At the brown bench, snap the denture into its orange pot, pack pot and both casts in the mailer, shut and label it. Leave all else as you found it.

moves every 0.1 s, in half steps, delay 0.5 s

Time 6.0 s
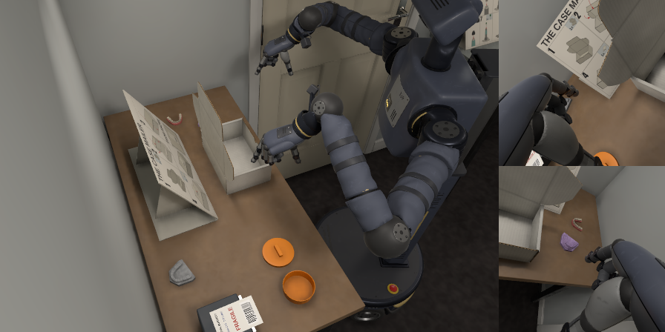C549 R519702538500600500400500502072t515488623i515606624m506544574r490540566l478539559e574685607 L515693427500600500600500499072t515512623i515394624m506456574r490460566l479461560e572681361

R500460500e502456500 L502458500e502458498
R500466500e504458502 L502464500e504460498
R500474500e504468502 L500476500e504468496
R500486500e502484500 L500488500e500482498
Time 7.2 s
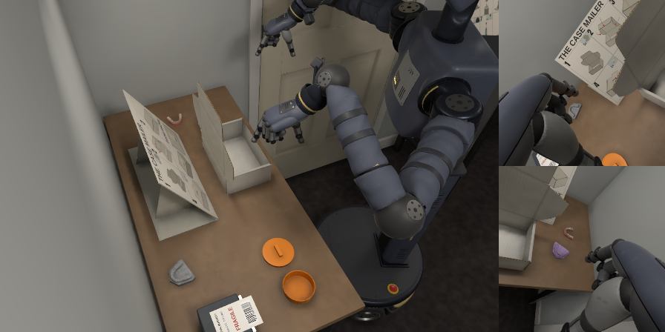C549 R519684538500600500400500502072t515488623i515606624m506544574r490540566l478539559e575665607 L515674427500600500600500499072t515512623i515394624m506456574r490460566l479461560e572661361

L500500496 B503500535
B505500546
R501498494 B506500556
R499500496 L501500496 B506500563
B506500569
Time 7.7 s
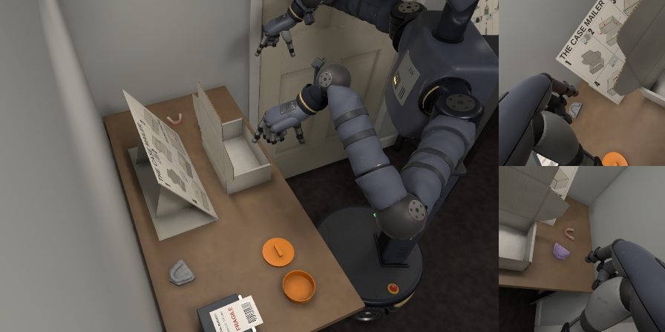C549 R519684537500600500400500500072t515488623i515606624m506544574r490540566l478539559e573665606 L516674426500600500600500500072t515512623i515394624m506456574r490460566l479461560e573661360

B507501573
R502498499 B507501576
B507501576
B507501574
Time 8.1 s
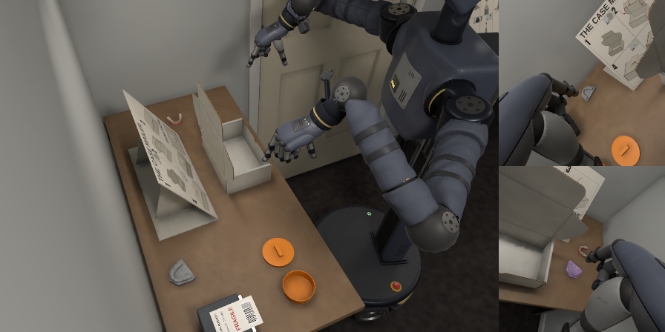C549 R511684520500600500401500487072t515488623i515606624m506544574r490540566l478539559e555665596 L523674409500600500599500513072t515512623i515394624m506456574r490460566l479461560e589661352

B507501570
B506500565
B505500558
B505500549
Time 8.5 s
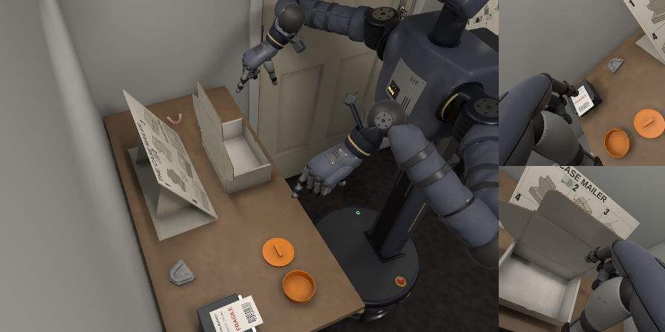C549 R503684490500600500406500465072t515488623i515606624m506544574r490540566l478539559e529665574 L540674385500600500594500535072t515512623i515394624m506456574r490460566l479461560e617661344

B504500539
R497500503 L497500503 B503500528
R499500504 B501500516
R500500506 L497498503
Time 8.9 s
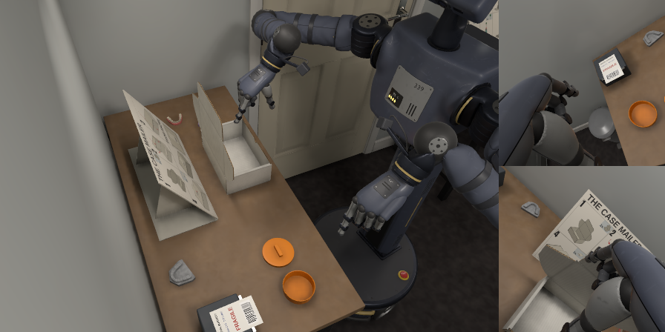C549 R502684460500600500416500446072t515488623i515606624m506544574r490540566l478539559e509665548 L560674365500600500584500554072t515512623i515394624m506456574r490460566l479461560e644661342

hold
hold
hold
R499500499
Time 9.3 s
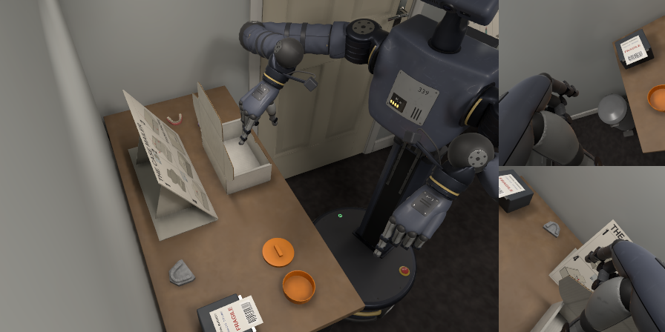C549 R504684443500600500423500436072t515488623i515606624m506544574r490540566l478539559e501665531 L574674356500600500577500564072t515512623i515394624m506456574r490460566l479461560e660661344

hold
hold
hold
E495501
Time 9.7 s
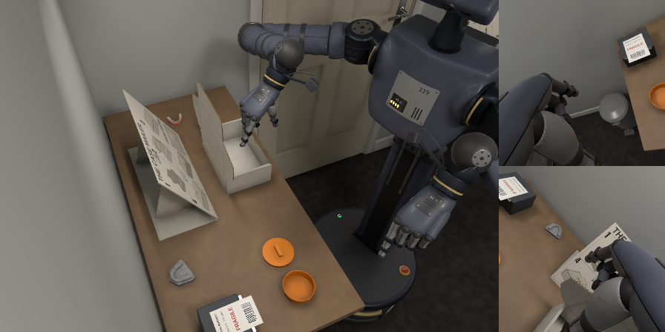C549 R504684442500600500424500435072t515488623i515606624m506544574r490540566l478539559e500665530 L575674356500600500576500565072t515512623i515394624m506456574r490460566l479461560e661661344

E474507
E442514
E413522
E397525
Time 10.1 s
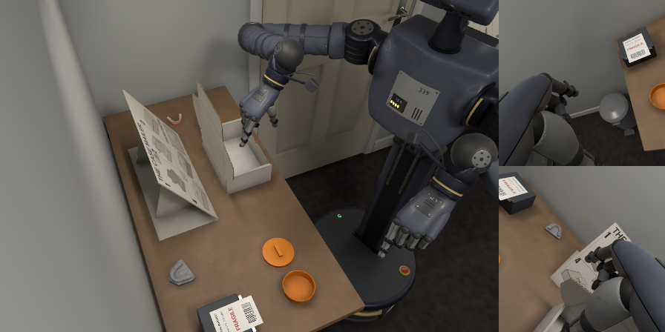C549 R504684442500600500424500435072t515488623i515606624m506544574r490540566l478539559e500665530 L575674356500600500576500565072t515512623i515394624m506456574r490460566l479461560e661661344

E401524
E425518
hold
hold
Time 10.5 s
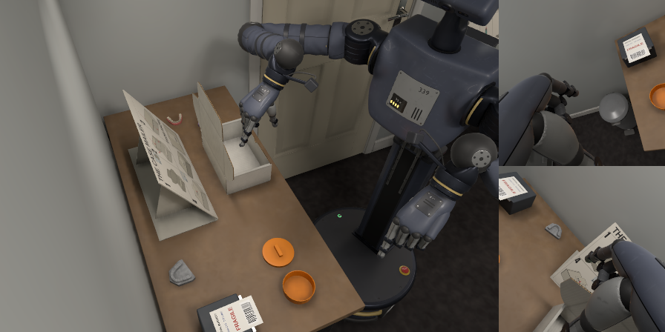C549 R504684442500600500424500435072t515488623i515606624m506544574r490540566l478539559e500665531 L575674356500600500576500565072t515512623i515394624m506456574r490460566l479461560e661661344

hold
hold
hold
hold
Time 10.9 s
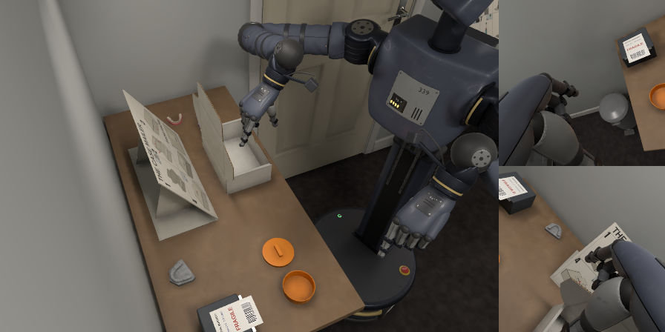C549 R504684442500600500424500435072t515488623i515606624m506544574r490540566l478539559e500665531 L575674356500600500576500565072t515512623i515394624m506456574r490460566l479461560e661661344

hold
R486488518t500507502i500493502
R469476537t500512502i500489502
R453468556t500511501i500488501
R444462569t500510500i500489500
R439462574500502500500t500508499i500490499
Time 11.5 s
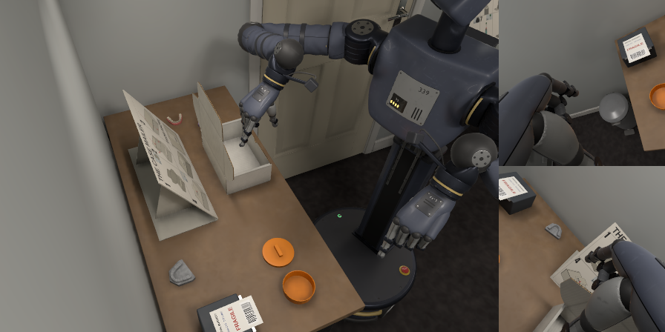C549 R504684442500600500424500435072t515488623i515606624m506544574r490540566l478539559e500665531 L575674356500600500576500565072t515512623i515394624m506456574r490460566l479461560e661661344

R437466575t500510500i500489500
R437472575t500511500i500488500
R437476575t500511500i500488500
R434482577500502500500t500510500i500489500
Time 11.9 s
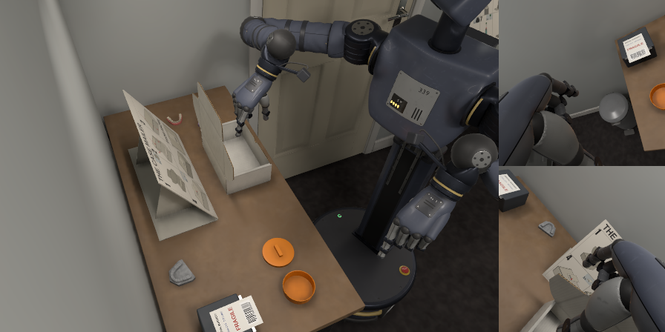C549 R498679449500600500424500435055t515499625i515594626m506544574r490540566l478539559e502663539 L575674356500600500576500565072t515512623i515394624m506456574r490460566l479461560e661661344

R434488579t500509500i500495500
R434492581t500498500
R434496579t501509498i501487497m500500499r500500499l501500499
R434500579500502500500t500503500i500498500m500500501r500501500l501500500
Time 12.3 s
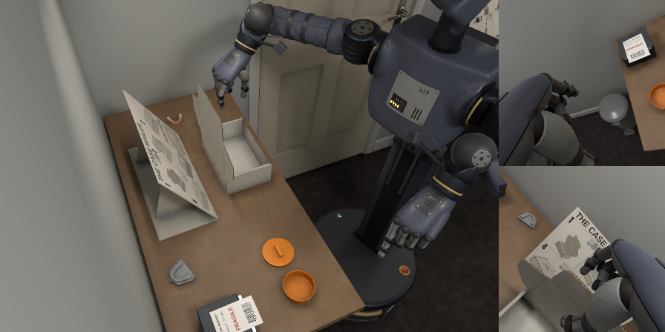C549 R484672466500600500423500436036t515510625i515580626m506544574r490540566l478539559e509659554 L575674356500600500576500565072t515512623i515394624m506456574r490460566l479461560e661661344

R434502579t500511498i500491498m500500499r500500499
R434508579t502524493i503480493m500500497r500500497l500500498
R434516577500502502500t499499501i499504501m500500501r500500501l500500501
R437530573t499491502m500500502r500500501l500500501
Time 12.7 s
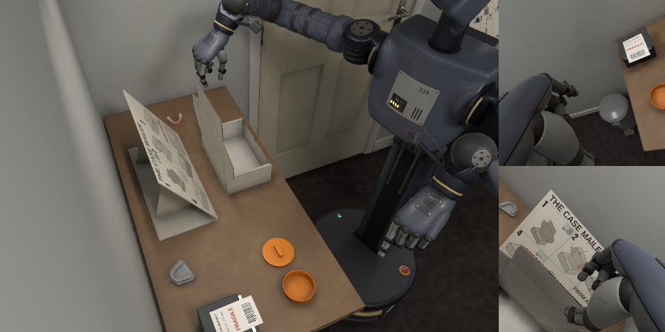C549 R470669484500600500423500436022t515520625i516571626m506543574r490540566l478539559e517657565 L575674356500600500576500565072t515512623i515394624m506456574r490460566l479461560e661661344

R442546570
R448560561502502500500
R455572554
R463584546
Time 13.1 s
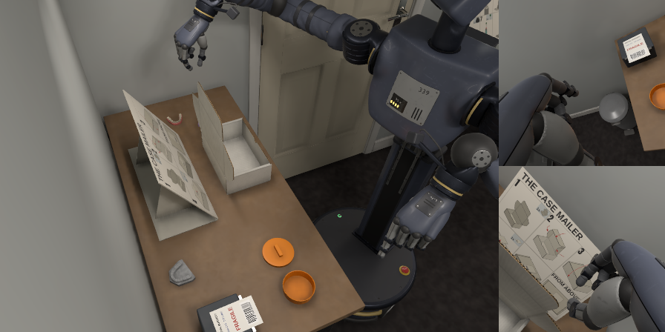C549 R455669501501600500423501437001t516533622i517556622m506543573r490540565l479539559e522655570 L575674356500600500576500565072t515512623i515394624m506456574r490460566l479461560e661661344

R468590539500502502500
R471592533
R474594532
R474596530500502500500
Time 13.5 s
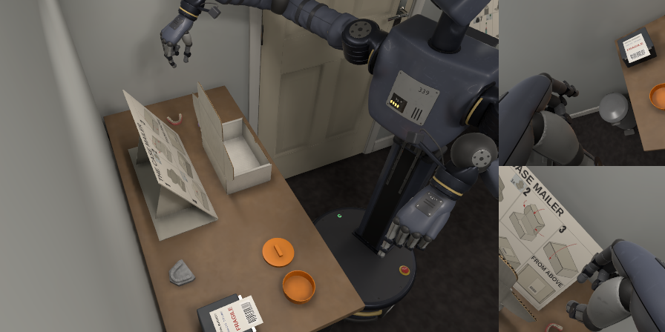C549 R442679517501600500422500438016t515525624i515568626m506544574r490540566l479539559e524654572 L575674356500600500576500565072t515512623i515394624m506456574r490460566l479461560e661661344

R474594532
R474594532
R474594532
R476592530
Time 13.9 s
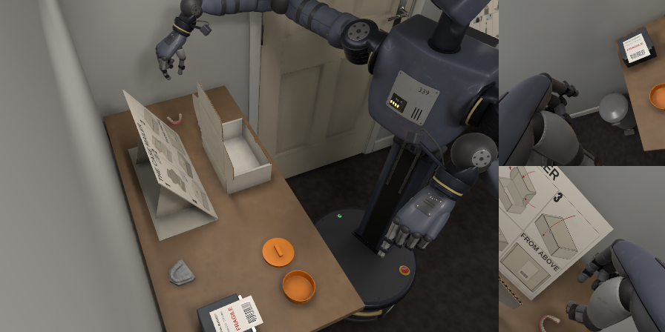C549 R435696525500600500421500438016t515524624i515568626m506544575r490540566l479539559e525655573 L575674356500600500576500565072t515512623i515394624m506456574r490460566l479461560e661661344

R476586528e478534467
R481568523500502502500
R485544515
R494526509
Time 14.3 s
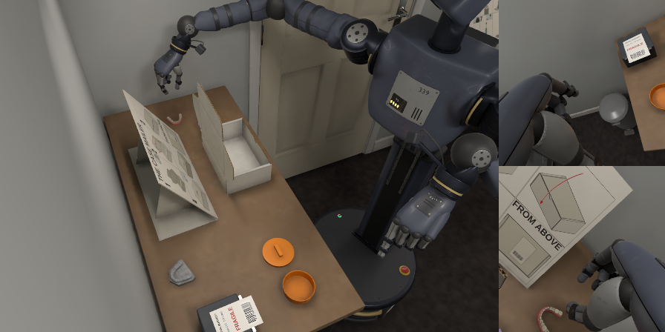C549 R428720533501600500421500439016t515524624i515568626m506544575r490540566l479539559e521659570 L575674356500600500576500565072t515512623i515394624m506456574r490460566l479461560e661661344

R500506502502500500500
hold
hold
R498520500
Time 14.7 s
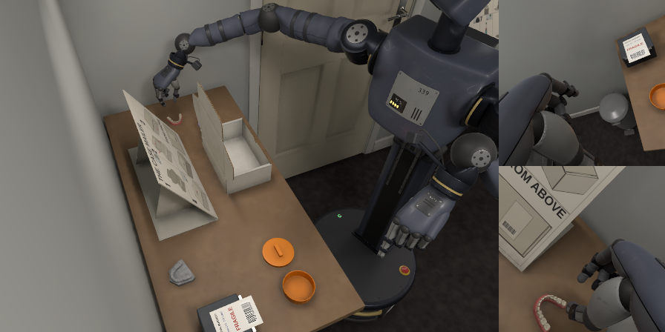C549 R423738539500600499420500439016t515524624i515568626m506544575r490540566l479539559e516667563 L575674356500600500576500565072t515512623i515394624m506456574r490460566l479461560e661661344

R496544499
R496560497
R496562499
R498552500
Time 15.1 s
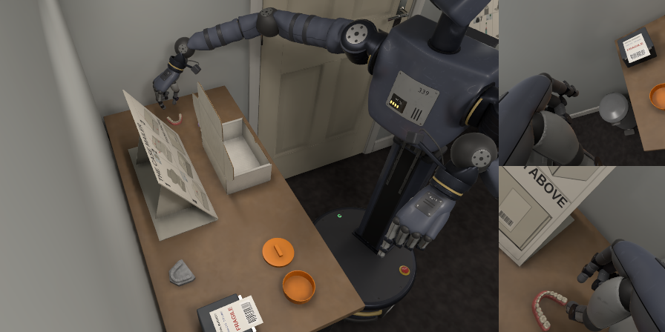C549 R423741540500600500420500439016t515524624i515568626m506544575r490540566l479539559e515669561 L575674356500600500576500565072t515512623i515394624m506456574r490460566l479461560e661661344

R500540500
R500530500
R500524500
hold
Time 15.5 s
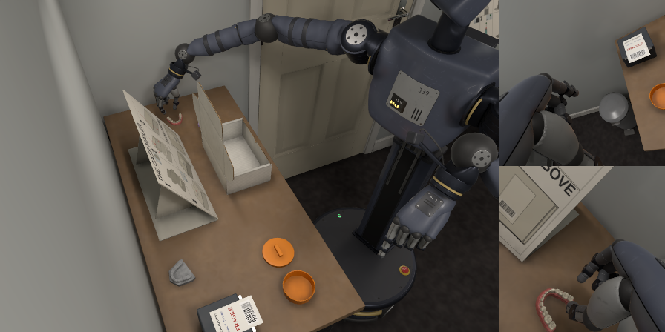C549 R422749540500600500420500440016t515524624i515568626m506544575r490540566l479539559e513674557 L575674356500600500576500565072t515512623i515394624m506456574r490460566l479461560e661661344

R502506500
Ri500501500
hold
Rt500504500i500496500
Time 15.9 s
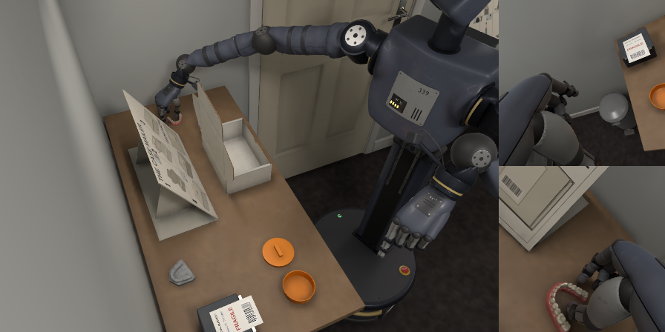C549 R422759540500600500420500440016t515524624i515568626m506544575r490540566l479539559e512681551 L575674356500600500576500565072t515512623i515394624m506456574r490460566l479461560e661661344

R502502500
R502498500t500504500i500495500
Rt500503501i501494500
R500498502t500503500i501494500
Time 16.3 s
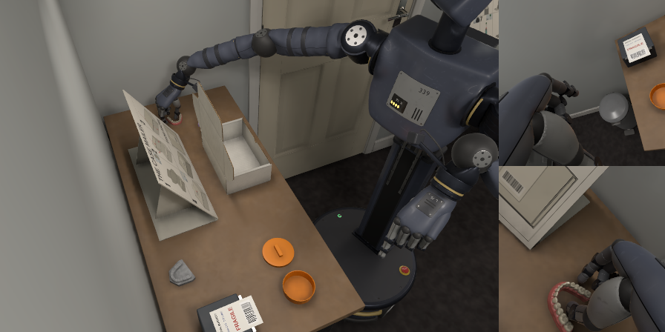C549 R422760540499600500420499440016t515524624i515568625m506544575r490540566l479539559e512682550 L575674356500600500576500565072t515512623i515394624m506456574r490460566l479461560e661661344

Rt500504500i501494500
Rt500505500i500494500
Rt500504500i500494500
Rt500505500i501494500
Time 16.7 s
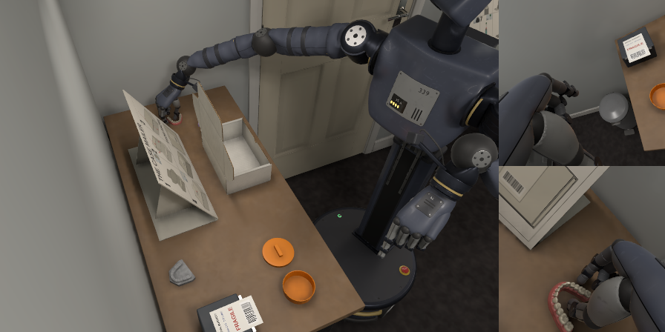C549 R422760540500600500420500440011t515528624i515565626m506543574r490540566l479539559e512681551 L575674356500600500576500565072t515512623i515394624m506456574r490460566l479461560e661661344

Rt500502499i501497499
Rt500506498i501493497m500500498r500500499l500500499
Rt501508497i501492496m500500497r500500497l500500497
Rt501509497i501492497m500500497
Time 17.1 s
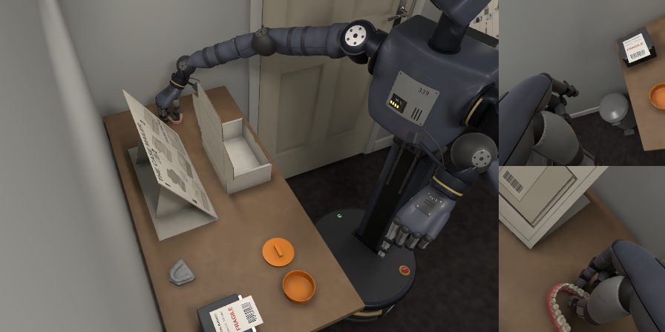C549 R422760540500600500420500440003t515532624i516558626m506543574r490540566l479539559e512681551 L575674356500600500576500565072t515512623i515394624m506456574r490460566l479461560e661661344

R500496500t501508498m500500497r500500497l501500497
R500476500m500500497r500500497
R502452500m500500497r500500497l501501498
R507436497500498500500
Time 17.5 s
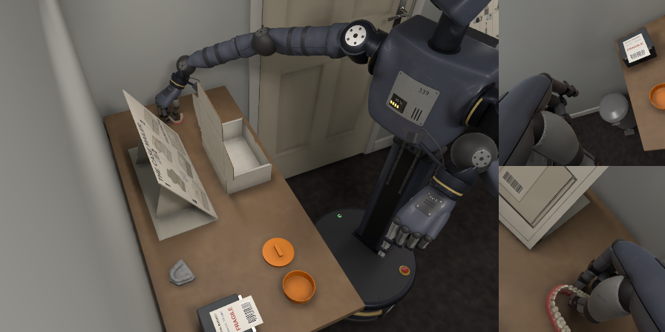C549 R422760540500600500420500440001t515534624i516555626m506543574r490540566l479539559e512681551 L575674356500600500576500565072t515512623i515394624m506456574r490460566l479461560e661661344

R515428495500496500500m500500497r500501498l500501498
R529420489500492500500
R538412483498488500500
R544408482498486500500m500501498r499501499l500501499
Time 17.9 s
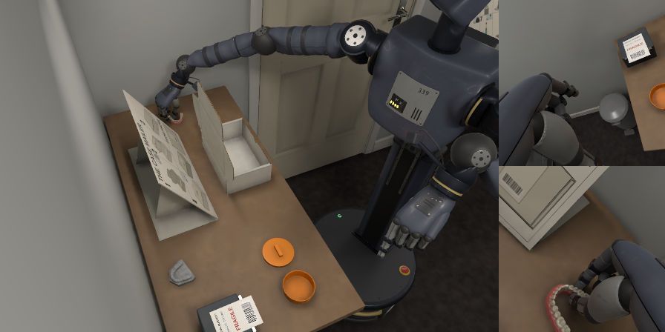C549 R422758540500600500420500440000t515534624i516555625m506544570r490540562l479539556e512680552 L575674356500600500576500565072t515512623i515394624m506456574r490460566l479461560e661661344

R547406480500486498500
R547408480500486498500
R545408480498486500500r500501499
R547408480498484500500
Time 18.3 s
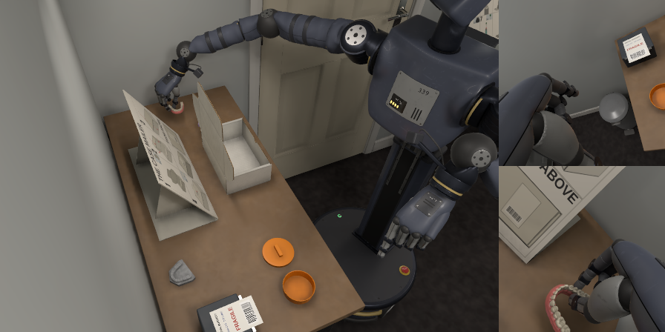C549 R425742539500600501422500437000t515534624i516555626m506544567r491541559l479541553e517668563 L575674356500600500576500565072t515512623i515394624m506456574r490460566l479461560e661661344

R547408478498484498500
R547408476498486498500e525482519
R548410473500486498500
R551418465500484500500
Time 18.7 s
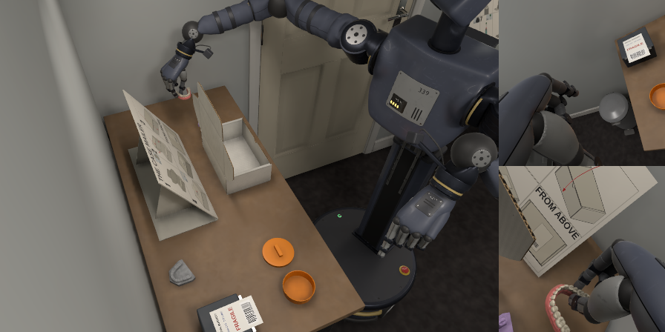C549 R435722534500600501429500429000t515534624i516555625m506545565r490541558l479542552e525656573 L575674356500600500576500565072t515512623i515394624m506456574r490460566l479461560e661661344

R557428456500484498500
R562440445498484498500
R562454432498484500500
R563468425500484500500
